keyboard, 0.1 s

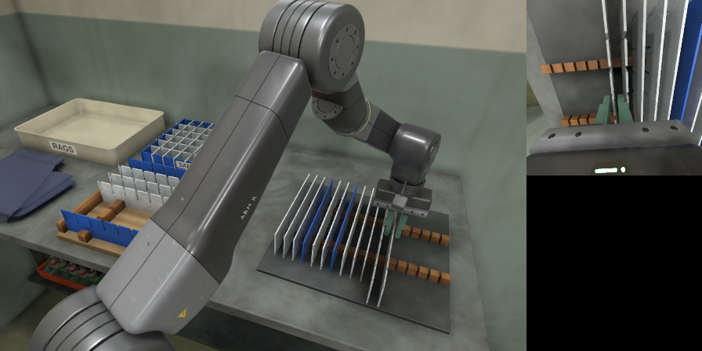R 300 570 608, 0 100 0, -92 0 39, 12. Base. Camera 630, 0 56 83, 100 0 0

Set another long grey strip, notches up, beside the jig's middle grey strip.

> x10
